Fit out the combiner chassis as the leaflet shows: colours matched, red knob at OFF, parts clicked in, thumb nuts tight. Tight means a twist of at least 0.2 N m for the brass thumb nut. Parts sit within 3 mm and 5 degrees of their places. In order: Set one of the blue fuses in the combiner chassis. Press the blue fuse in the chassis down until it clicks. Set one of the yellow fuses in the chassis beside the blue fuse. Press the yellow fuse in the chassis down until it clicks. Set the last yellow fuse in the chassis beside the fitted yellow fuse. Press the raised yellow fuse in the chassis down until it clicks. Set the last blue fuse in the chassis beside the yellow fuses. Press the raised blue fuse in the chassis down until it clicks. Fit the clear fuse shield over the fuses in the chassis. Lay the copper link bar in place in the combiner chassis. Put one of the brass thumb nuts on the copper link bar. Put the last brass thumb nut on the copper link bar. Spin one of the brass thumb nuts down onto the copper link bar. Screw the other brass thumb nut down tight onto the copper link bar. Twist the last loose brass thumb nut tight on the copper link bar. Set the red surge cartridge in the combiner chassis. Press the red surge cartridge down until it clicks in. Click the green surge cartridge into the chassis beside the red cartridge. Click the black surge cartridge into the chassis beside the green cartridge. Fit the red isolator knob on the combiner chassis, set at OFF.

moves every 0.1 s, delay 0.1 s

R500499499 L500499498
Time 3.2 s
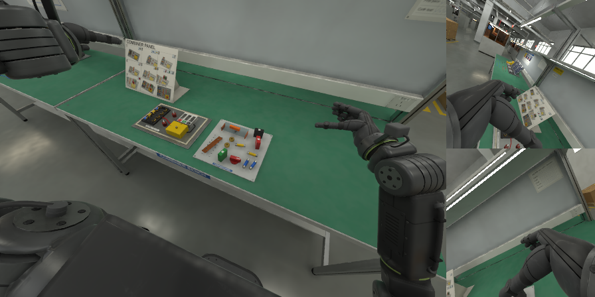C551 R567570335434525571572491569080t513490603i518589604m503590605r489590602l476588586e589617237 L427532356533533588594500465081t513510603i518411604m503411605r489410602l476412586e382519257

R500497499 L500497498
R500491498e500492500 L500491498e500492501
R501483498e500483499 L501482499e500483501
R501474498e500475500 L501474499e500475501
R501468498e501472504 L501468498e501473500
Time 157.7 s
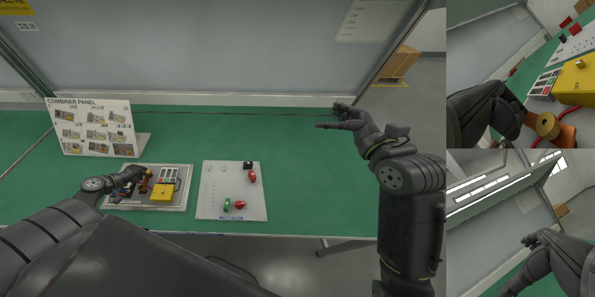C551 R567570335434526571571491569080t513490603i518589604m503590605r489590602l476588586e588617237 L408664342525591533446541427000t517463567i515463603m505463563r492467556l481467550e403614245

L481500519
L487499528i499497501
L501498529
L511498525
L513498515
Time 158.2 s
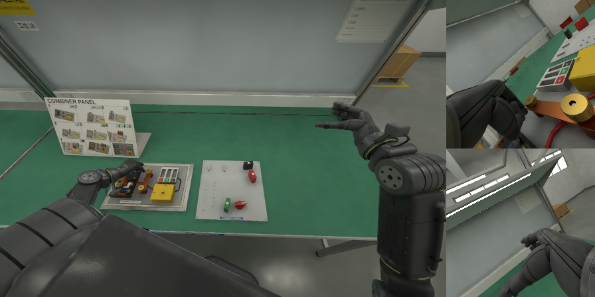C551 R567570335435526571572491569080t513490603i518589604m503590605r489590602l476588586e589617237 L404664352525591533446541427000t517463567i515460604m505463563r492467556l481467550e402614256

hold
hold
hold
hold
L505500492
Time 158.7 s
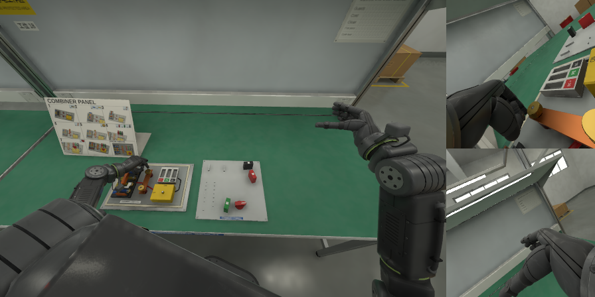C551 R567570335435526571572491569080t513490603i518589604m503590605r489590602l476588586e588617237 L406664355525591533446541427000t517463567i514460604m505463563r492467556l481467550e402614257

L510499487
L512499484
L512499487i499497501
L510500487499501500500i501504499
L507499487
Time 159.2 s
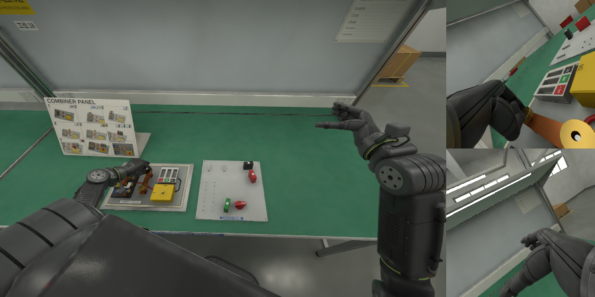C551 R567570335435526571572491569080t513490603i518589604m503590605r489590602l476588586e588617237 L410664350524591533446541427000t517463567i513453606m505463563r492467556l481467550e403615251

L502499486i501508498
L498500486500500500500i501510497
L494500486
L491500485i502511497
L491500486
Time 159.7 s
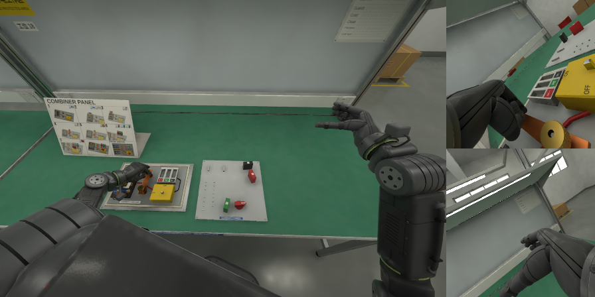C551 R567570335434525571572491569080t513490603i518589604m503590605r489590602l476588586e588617237 L410664345524591532445541427000t517463567i514457606m505463563r492467556l481467550e402615247

L492500488i501507497
L488500496i500501500
L482499506i500499500
L482499519i500498501
L487499528
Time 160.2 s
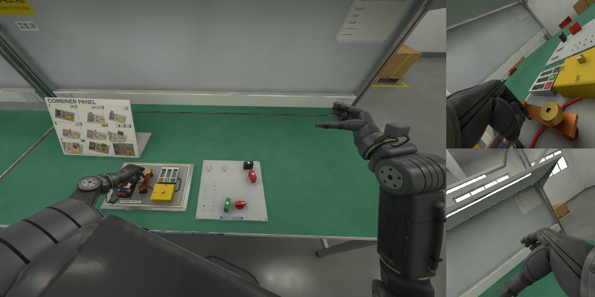C551 R567570335435526571572491569080t513490603i518589604m503590605r489590602l476588586e588617237 L404664345525591533445541427000t517464568i515463603m505463563r492467556l481467550e402614249

L500499530e496498529
L512499524i499498501
L518499508
L517498494
L514498487
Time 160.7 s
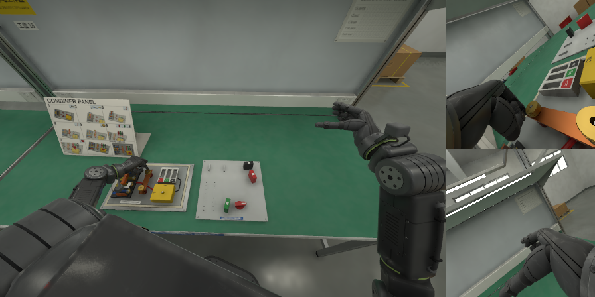C551 R567570335435526571572491569080t513490603i518589604m503590605r489590602l476588586e589617236 L407664353524591532445540427000t517463567i514460604m505463563r492467556l481467550e401614254

L512499487i500499500
L510499486
L507499486
L502499485i501505499
L497500485i501506498
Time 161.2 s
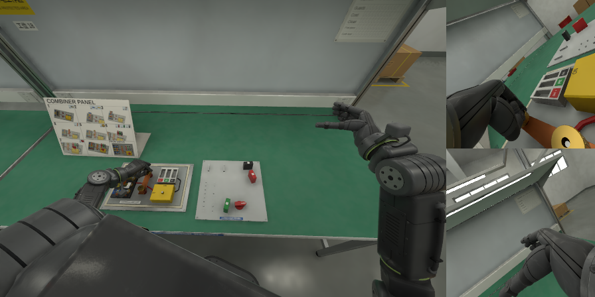C551 R567570335434526571572491569080t513490603i518589604m503590605r489590602l476588586e588617237 L411664348524591533445541427000t517463567i514455606m505463563r492467556l481467550e402614249

L493500485i501507498
L490500485i501509497
L492499486i501510497
L493499487
L488500495i500501500
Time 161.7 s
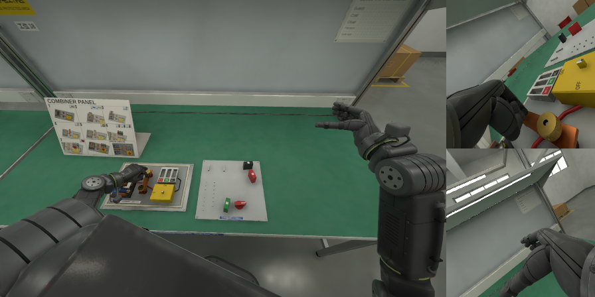C551 R567570335435526571572491569080t513490603i518589604m503590605r489590602l476588586e588617237 L409664343524591533445541427000t517463567i515463603m505463563r492467556l481467550e402614245

L481500506i500498501
L481499519
L487499528
L500499530i499498501
L512499525
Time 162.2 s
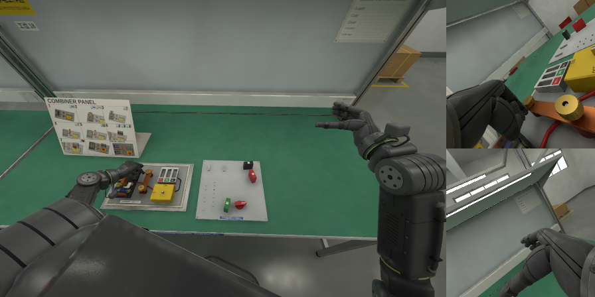C551 R567570335435526571572491569080t513490603i518589604m503590605r489590602l476588586e589617237 L403664351525591532445541427000t517463567i515461604m505463563r492467556l481467550e401614254

L518498509
L517498494i500499500
L514499486
L512499486i500499500
L510500486i501503499e500499487
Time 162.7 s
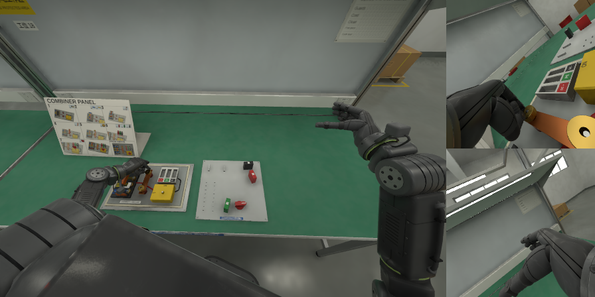C551 R567570335435526571572491569080t513490603i518589604m503590605r489590602l476588586e589617236 L409664351524591533445541427000t517463567i514455606m505463563r492467556l481467550e403615252

L508499485i501506498
L503500484
L498500484i501508498
L492500485i501508498
L490500486
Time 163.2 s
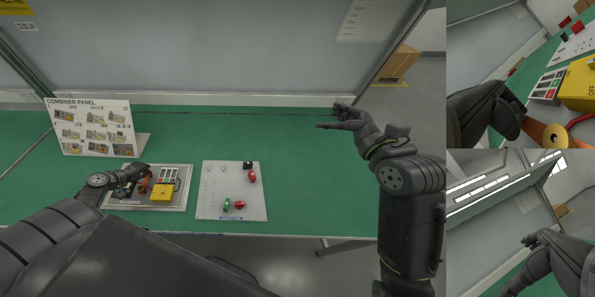C551 R567570335434525571572491569080t513490603i518589604m503590605r489590602l476588586e588617237 L410664346524591533445541427000t517463567i514459605m505463563r492467556l481467550e402614247

L492500486
L495500487i500502499
L499499490
hold
L501499498i500498501
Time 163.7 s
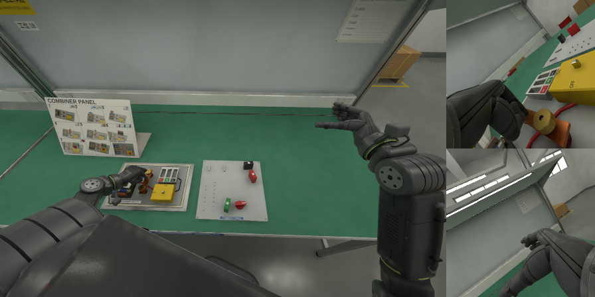C551 R567570335435526571572491569080t513490603i518589604m503590605r489590602l476588586e589617237 L409664341524591533445541427000t517464568i515463603m505463563r492467556l481467550e402614244

Li500499500
Li500499501
L500498499i499497501
L500491498i499498501
L500484497500499500500i500498501
